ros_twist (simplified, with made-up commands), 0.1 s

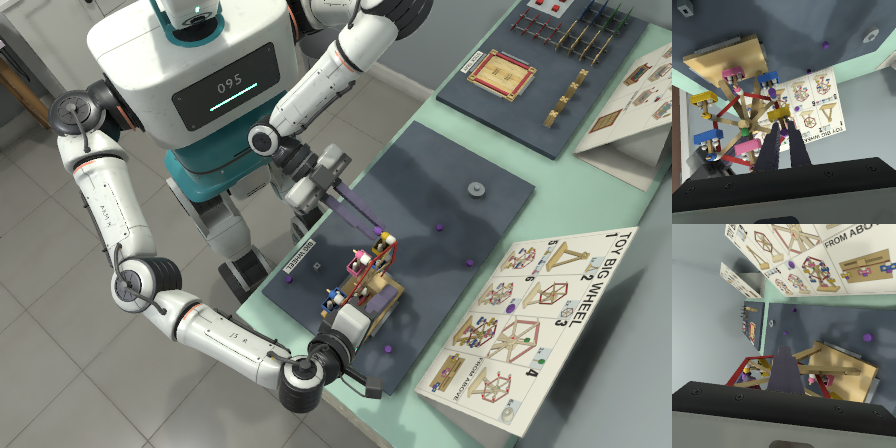R 570 27 186, -21 84 -50, 12 -49 -87, 0. L 466 77 227, 82 28 -50, -22 96 18, 15. Base. Camera 744 -178 972, -39 24 -89, 60 80 -5

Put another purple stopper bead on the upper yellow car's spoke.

right_twist: {linear: {x: 0.003, y: 0.004, z: 0.000}, angular: {x: 0.00, y: 0.00, z: 0.00}}
right_gripper: {position: 0.000}
left_twist: {linear: {x: -0.010, y: -0.005, z: 0.000}, angular: {x: 0.00, y: 0.00, z: 0.00}}
left_gripper: {position: 0.000}
cmd_vel: {linear: {x: 0.000, y: 0.000}, angular: {z: 0.00}}
